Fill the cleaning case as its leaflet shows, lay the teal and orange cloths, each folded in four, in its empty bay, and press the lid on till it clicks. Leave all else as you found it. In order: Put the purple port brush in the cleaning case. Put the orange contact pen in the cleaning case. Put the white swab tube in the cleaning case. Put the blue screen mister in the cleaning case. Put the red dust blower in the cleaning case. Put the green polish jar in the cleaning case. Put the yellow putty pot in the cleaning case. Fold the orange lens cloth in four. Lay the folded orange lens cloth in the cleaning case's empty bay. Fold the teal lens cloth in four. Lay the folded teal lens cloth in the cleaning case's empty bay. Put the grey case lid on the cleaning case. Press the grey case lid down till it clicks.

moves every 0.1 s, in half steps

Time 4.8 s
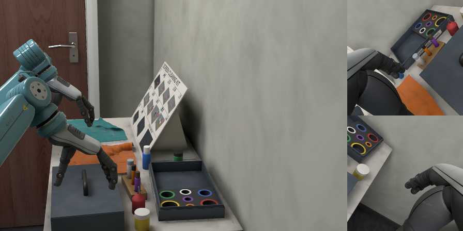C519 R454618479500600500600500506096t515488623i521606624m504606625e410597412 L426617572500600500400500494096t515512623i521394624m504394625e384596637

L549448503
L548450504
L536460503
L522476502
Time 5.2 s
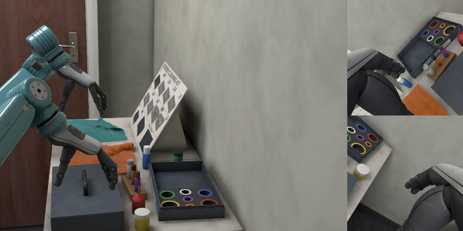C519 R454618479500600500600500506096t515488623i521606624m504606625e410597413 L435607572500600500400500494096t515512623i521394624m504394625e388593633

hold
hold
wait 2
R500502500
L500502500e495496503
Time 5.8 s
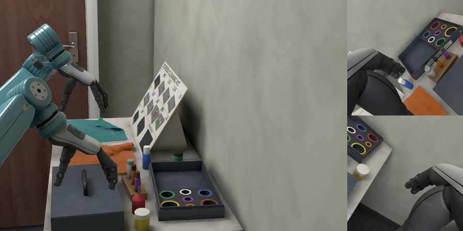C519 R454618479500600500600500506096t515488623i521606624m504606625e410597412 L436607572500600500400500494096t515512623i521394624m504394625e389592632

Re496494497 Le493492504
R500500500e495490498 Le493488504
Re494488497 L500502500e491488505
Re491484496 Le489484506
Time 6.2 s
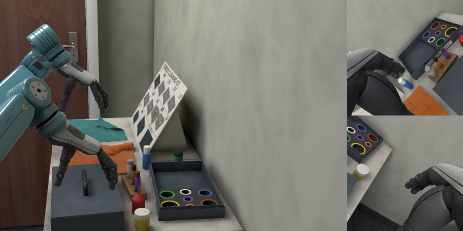C519 R454618479500600500600500506096t515488623i521606624m504606625e409595412 L436607572500600500400500494096t515512623i521394624m504394625e387590633

R502504499e491482496 Le489482506
R500502500e488478495 Le488480507
Re488478495 L502502499e487478505
Re489478497 Le487476505
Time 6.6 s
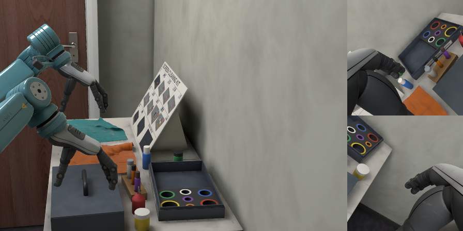C519 R454618479500600500600500506096t515488623i521606624m504606625e406590411 L436607572500600500400500494096t515512623i521394624m504394625e384586634

Re489476497 L500502500e485474506
Re486472496 Le485472506
Re486470496 Le485472506
Re487472498 Le486472503
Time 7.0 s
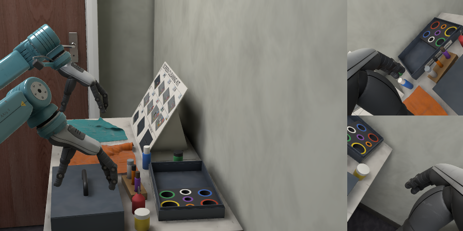C519 R455618479500600500600500506096t515488623i521606624m504606625e404584410 L436607572500600500400500494096t515512623i521394624m504394625e381580635

Re490476499 Le488474502
Re490476499 L500500500e490476503
R500498500e488472499 Le488472502
Re489474501 Le489474501
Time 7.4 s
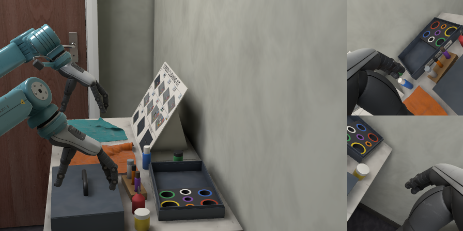C519 R455618479500600500600500506096t515488623i521606624m504606625e401579410 L436607572500600500400500494096t515512623i521394624m504394625e379574635

Re491478500 Le491476500
Re494480501 L500498500e493478499
R500500500e494484501 Le492484502
R500498500e496486500 Le496488500
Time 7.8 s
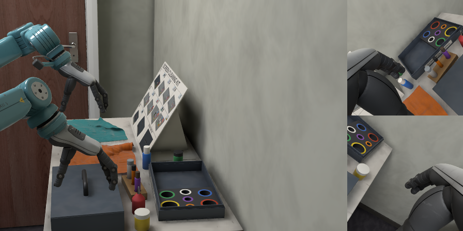C519 R455618479500600500600500506096t515488623i521606624m504606625e400574411 L436607572500600500400500494096t515512623i521394624m504394625e377570636

Re496490500 Le496490500
Re497494499 L500498500e497492499
hold
hold
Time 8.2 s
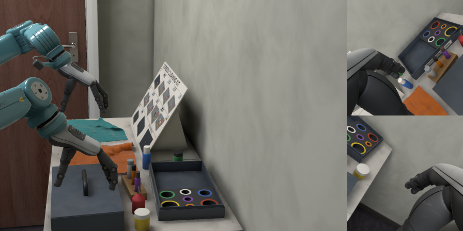C519 R455618479500600500600500506096t515488623i521606624m504606625e399573411 L436607572500600500400500494096t515512623i521394624m504394625e376568635

hold
B502502504
B509508516
B519516532
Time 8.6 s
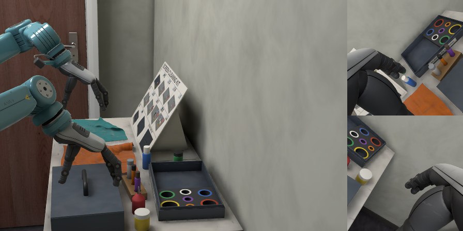C519 R458618486500600500600500509096t515488623i521606624m504606625e403573414 L436606578500600500400500491096t515512623i521394624m504394625e375568638

B528524548
R503500505 B535530559
B538533565
B537533565
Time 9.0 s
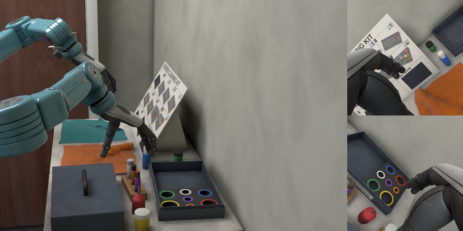C519 R475618528500600500596500527096t515488623i521606624m504606625e432573444 L437607615500600500404500473096t515512623i521394624m504394625e367568660

B534531561
B530527552
B523520539
B513511523
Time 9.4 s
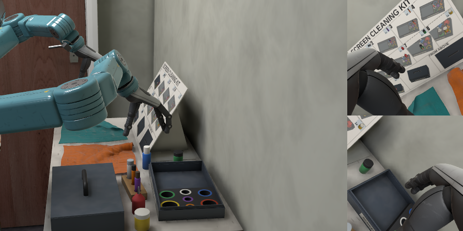C519 R482618561500600499592501540096t515488623i521606624m504606625e454573477 L432607642500600500408500460096t515512623i521394624m504394625e355568680

hold
hold
hold
hold
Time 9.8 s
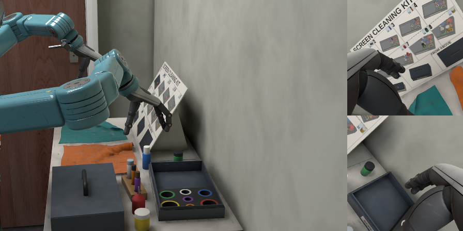C519 R482618563500600500591500541096t515488623i521606624m504606625e455573480 L431607644500600500409500459096t515512623i521394624m504394625e354568682

hold
hold
hold
hold
R497512490500494500500t500501501i500499501m500498500
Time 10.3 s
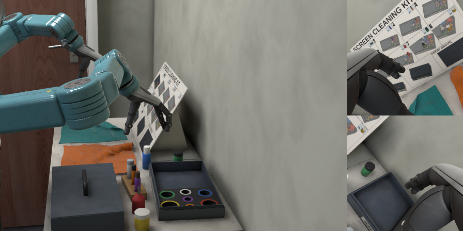C519 R482618563500600500591500542096t515488623i521606624m504606625e455573480 L431607644500600500409500459096t515512623i521394624m504394625e354568682

R493528479500486500500t500507501i500493501m500493500
R489546463500478500500t500511501i500488501m500488500
R487560450500472500500t500514501i500486501m500488500
R484566445500470500500t500513500i500488500m500488500
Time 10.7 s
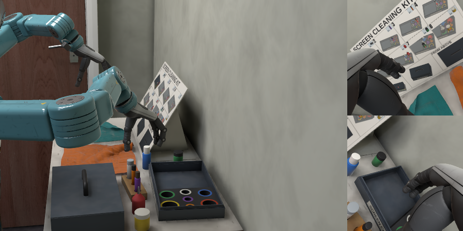C519 R480629555500600500582500557077t515501624i521591626m504594625e452579470 L431607644500600500409500459096t515512623i521394624m504394625e354568682

R483564448500470500500t500512500i500489500m500488500
R488550461500476500500t500513500i500490500m500488500
R493532474500484500500t500513500i500489500m500488500
R496516488t500506500i500493500
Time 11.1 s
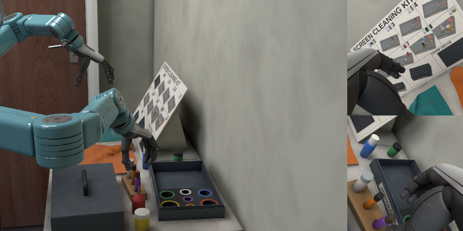C519 R478638547500600500573500569048t515516624i521578626m504579625e447586459 L431607644500600500409500459096t515512623i521394624m504394625e354568682

Rt501512499i500492499m500496499
R500500500t500499500i500498500m500498500
Rt500502500i500497500m500496500
Rt501514497i500489498m500493499
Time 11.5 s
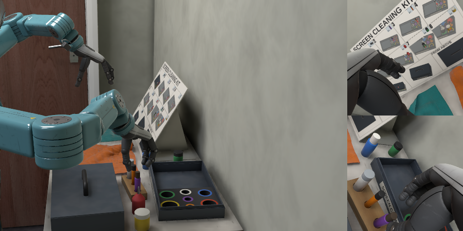C519 R477638547500600500573500569039t515520624i521573625m504574625e447586458 L431607644500600500409500459096t515512623i521394624m504394625e354568682

Rt500501500i500499500m500499500
Rt500510498i500494499m500496499
Rt499493501i500505501m500501501
hold
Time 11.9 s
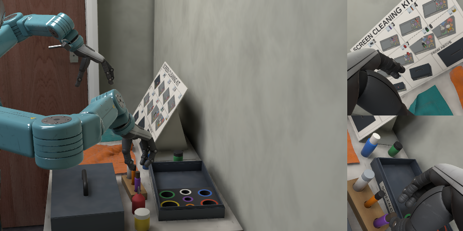C519 R477638547500600500573500569030t515525623i521570625m504572625e447586458 L431607644500600500409500459096t515512623i521394624m504394625e354568682

hold
hold
hold
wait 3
R502516499t500505500i500495500m500495500
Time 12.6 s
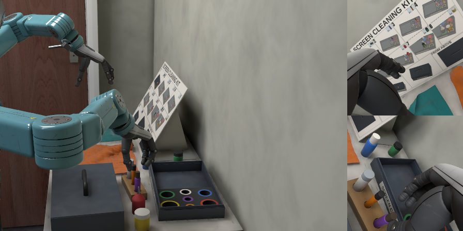C519 R478638547500600500573500569037t515521624i521572625m504572625e447586458 L431607644500600500409500459096t515512623i521394624m504394625e354568682

R502530499
R501536497501500502500i500495500m500495500e500506500
R499530498t500504500i500495500m500495500
R500518500i500495500m500495500
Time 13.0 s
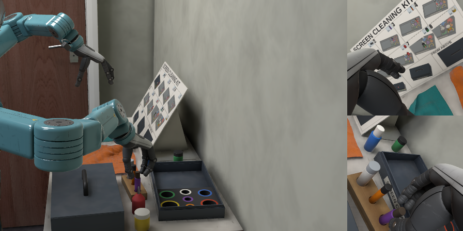C519 R478645547500600500573500568024t515527624i521566625m504566626e447588458 L431607644500600500409500459096t515512623i521394624m504394625e354568682

Rt500503500i500495500m500495500
Rt500503500i500495500m500494500
Rt500503500i500495500m500495500
Rt500504500i500495500m500494500
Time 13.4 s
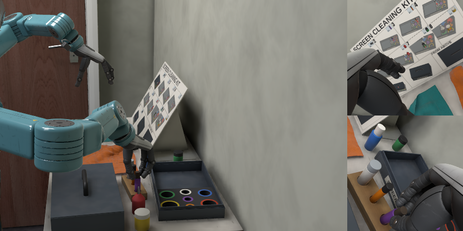C519 R478646547500600500573500569015t515530624i521559626m504559626e447588458 L431607644500600500409500459096t515512623i521394624m504394625e354568682

Rt500504500i500496500
Rt500504500i500497500
Rt500504501
Rt499500500
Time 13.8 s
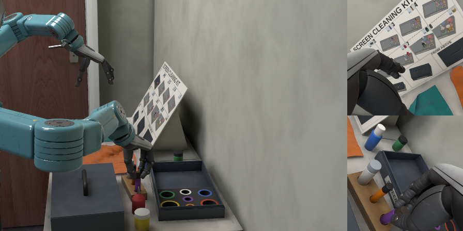C519 R478646547500600500573500569008t515533625i521557626m504556626e447588458 L431607644500600500409500459096t515512623i521394624m504394625e354568682

Rt500504499i500496499m500498499
Rt501506498i500494498m500497499
Rt501506498
Rt501507498i499495498
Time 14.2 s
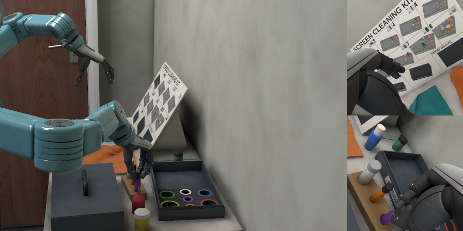C519 R478646547500600500573500569006t515534624i522555625m504555625e447588458 L431607644500600500409500459096t515512623i521394624m504394625e354568682

Rt501509497i499494498m500497499
R500498500t501510497
R500482500t501511496i499492497m500495498
R502464499t501511497
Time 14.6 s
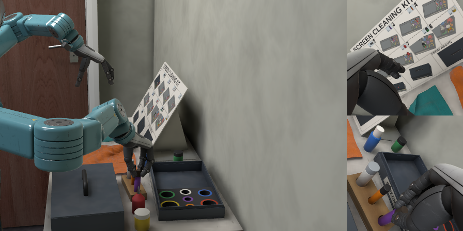C519 R478643547500600500573500569005t515535624i521555625m504554625e447588458 L431607644500600500409500459096t515512623i521394624m504394625e354568682

R518448495i499491497
R539442488t501511497i500491497
R568462479t501512496
R590486474t501511496
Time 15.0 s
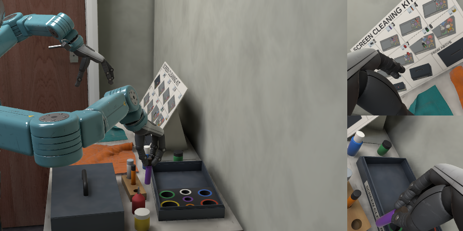C519 R486634545500600500573500569004t515535624i521555625m504553625e446585458 L431607644500600500409500459096t515512623i521394624m504394625e354568682

R600500471
R600500471
R594502472e514496522
R582506476t501512496
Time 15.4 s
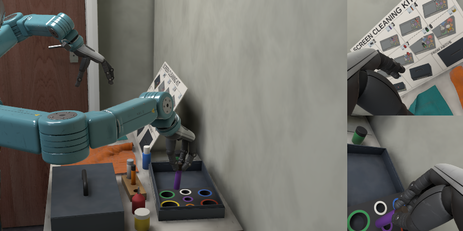C519 R509634538499600500573500569004t515535624i522554625m504553625e449585462 L431607644500600500409500459096t515512623i521394624m504394625e354568682

R553516485499500498500t502513496i499491496
R523526492
R505518497
Rt502514496i499490497m501495498
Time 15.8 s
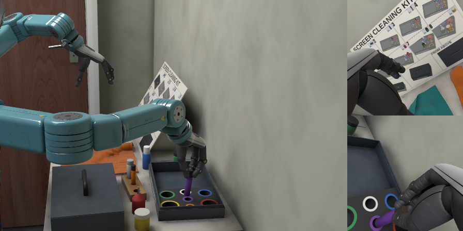C519 R514638536499600500573500569004t515535624i522554625m504553625e451586464 L431607644500600500409500459096t515512623i521394624m504394625e354568682

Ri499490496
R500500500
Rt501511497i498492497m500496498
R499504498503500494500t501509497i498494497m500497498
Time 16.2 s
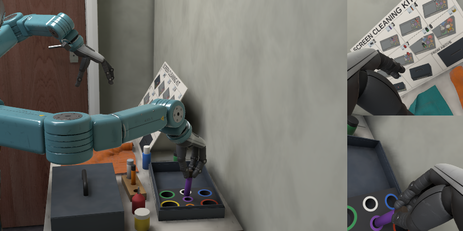C519 R514638536500600500573500569004t515535624i521554625m504553625e450586464 L431607644500600500409500459096t515512623i521394624m504394625e354568682

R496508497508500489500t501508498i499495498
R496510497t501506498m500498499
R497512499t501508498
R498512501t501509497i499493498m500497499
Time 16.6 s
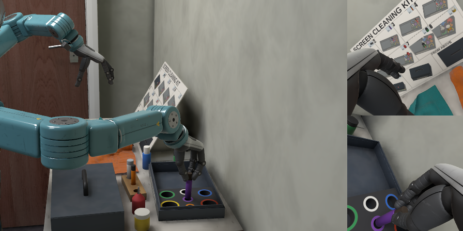C519 R513640536505600503572494569005t515534624i522555625m504554625e449588462 L431607644500600500409500459096t515512623i521394624m504394625e354568682

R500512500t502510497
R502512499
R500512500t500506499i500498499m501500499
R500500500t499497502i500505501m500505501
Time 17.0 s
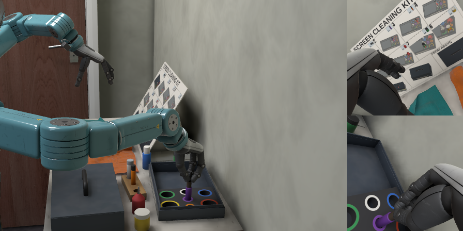C519 R513642536505600503573494569000t516541623i521552625m504552624e449588462 L431607644500600500409500459096t515512623i521394624m504394625e354568682

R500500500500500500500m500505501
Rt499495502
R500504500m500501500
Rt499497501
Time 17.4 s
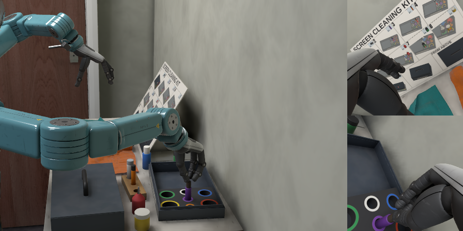C519 R513641537505600504573494569003t515538624i521556625m504556625e449588462 L431607644500600500409500459096t515512623i521394624m504394625e354568682

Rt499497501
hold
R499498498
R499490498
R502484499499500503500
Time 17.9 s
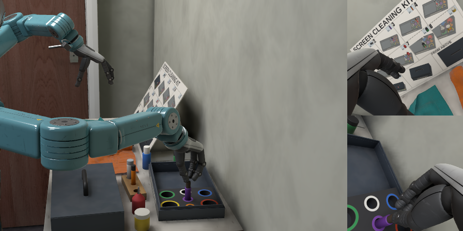C519 R513640536505600503573494569005t515536625i521556625m504556625e449588461 L431607644500600500409500459096t515512623i521394624m504394625e354568682

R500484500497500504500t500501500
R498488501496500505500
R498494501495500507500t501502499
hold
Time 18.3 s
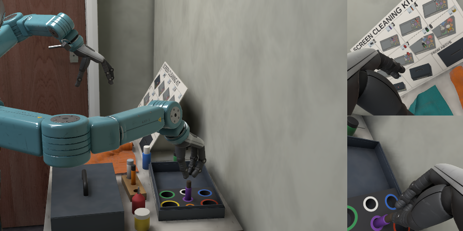C519 R513638536501600501573499569004t515537625i521556625m504556625e450587463 L431607644500600500409500459096t515512623i521394624m504394625e354568682

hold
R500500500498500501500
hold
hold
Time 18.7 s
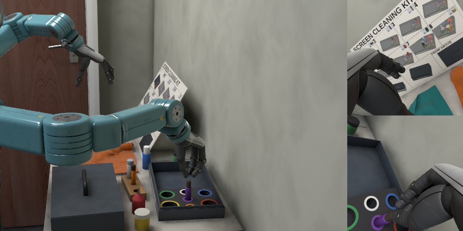C519 R513638536500600500573500569004t515538624i521556625m504556625e450587464 L431607644500600500409500459096t515512623i521394624m504394625e354568682

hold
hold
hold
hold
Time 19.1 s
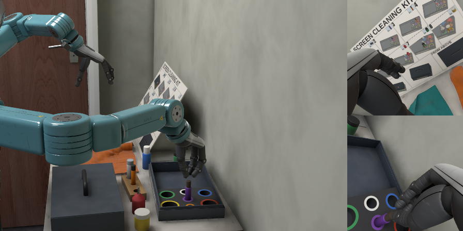C519 R513638536500600500573501569004t515538624i521556625m504556625e450587464 L431607644500600500409500459096t515512623i521394624m504394625e354568682

hold
hold
R488502507t500497500i500503500m500503500
R472502515t500492500i500508500m500508500
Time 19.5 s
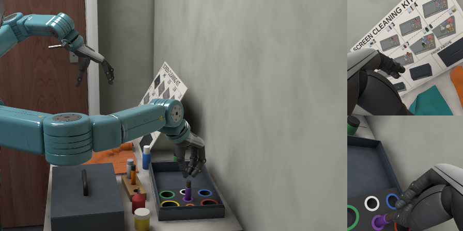C519 R512638537500600500573500569005t515537624i521556625m504557625e450587464 L431607644500600500409500459096t515512623i521394624m504394625e354568682

R452500524t500487500i500514500m500513500
R436500532t500486500i500514500m500513500
R424500541m500509500
R417500545e499494498
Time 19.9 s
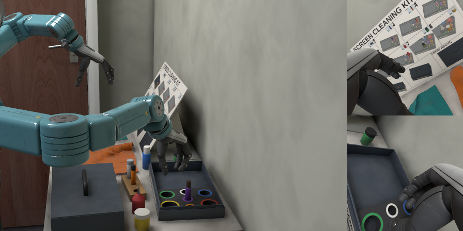C519 R499638543500600500573500569033t515523624i521571625m504571625e449586462 L431607644500600500409500459096t515512623i521394624m504394625e354568682

R416500546e503490505
R416500546e507490512
R423500542
R430500535
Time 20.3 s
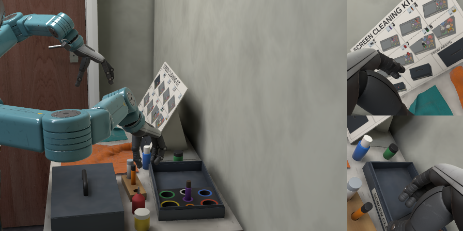C519 R482638553500600500573500569037t515521624i521573625m504572625e450585464 L431607644500600500409500459096t515512623i521394624m504394625e354568682

R449502528
R467500518
R484500509502500499500
hold
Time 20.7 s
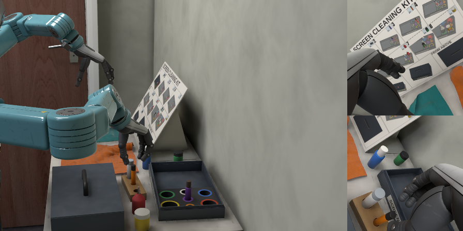C519 R474638557500600500573500569037t515521624i521573625m504572625e452585467 L431607644500600500409500459096t515512623i521394624m504394625e354568682

hold
hold
R500514500t500505500i500495500m500495500
R498528501498498501500
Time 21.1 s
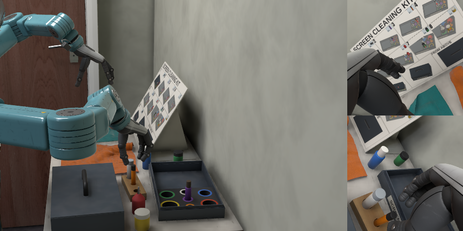C519 R474639557501600500573499568035t515522624i521572625m504572625e452585467 L431607644500600500409500459096t515512623i521394624m504394625e354568682

R498534501i500495500m500495500
R498530501t500504500i500495500m500495500
Rt500503500i500495500m500495500
R500506500t500503500i500495500m500495500
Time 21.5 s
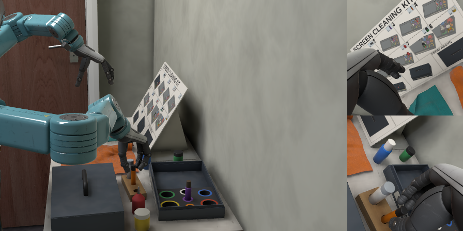C519 R473645557500600500572500569023t515527624i521565625m504565625e452588467 L431607644500600500409500459096t515512623i521394624m504394625e354568682

Rt500504500i500495500m500495500
Rt500504500i500495500m500495500
Rt500504500i500495500m500495500
Rt500504500i500495500m500496500
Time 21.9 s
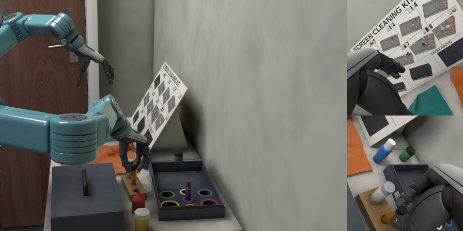C519 R474645557500600500572500569012t516531624i521559626m504559625e452588467 L431607644500600500409500459096t515512623i521394624m504394625e354568682

Rt500504500
Rt500504500
Rt500501499i500498499
Rt500505498i500495498m500498499
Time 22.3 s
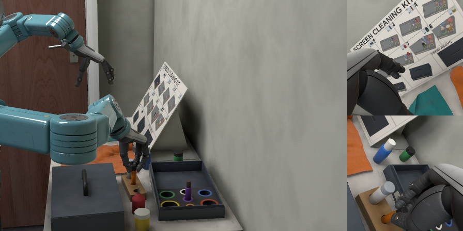C519 R474645557500600500572500569008t516534624i521556625m504557625e452588467 L431607644500600500409500459096t515512623i521394624m504394625e354568682

Rt500509497i500493497m500496498
Rt501510497i500493497
Rt501510497
Ri499494498m500496498
